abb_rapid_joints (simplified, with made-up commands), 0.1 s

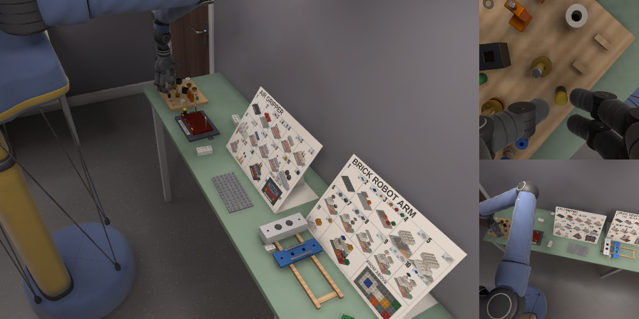R joints 90 12 -120 98 -61 -4 -23, 682 48 66, 0 0 -100, -95 -31 0, 19, tips 0 -22 176, 15 20 178, -15 20 178. Torso joints 913. Base. Camera -207 -1364 1004, 54 54 -65, 73 -69 4
MoveAbsJ [89.8,11.9,-119.6,97.7,-60.6,-4.2,-23.2], v10, fine, tool0;
g_MoveTo 19.0;
Set_thumb [0.0,-21.5,176.3];
Set_index [15.2,20.1,177.8];
Set_middle [-15.2,19.7,177.7];
Set_torso [912.7];
Set_base [0.0,0.0,0.0];

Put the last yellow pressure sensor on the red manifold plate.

MoveAbsJ [89.2,12.0,-119.8,97.3,-60.1,-4.7,-23.6], v50, fine, tool0;
g_MoveTo 18.7;
Set_thumb [0.0,-21.0,176.3];
Set_index [15.2,19.9,177.7];
Set_middle [-15.2,20.1,177.8];
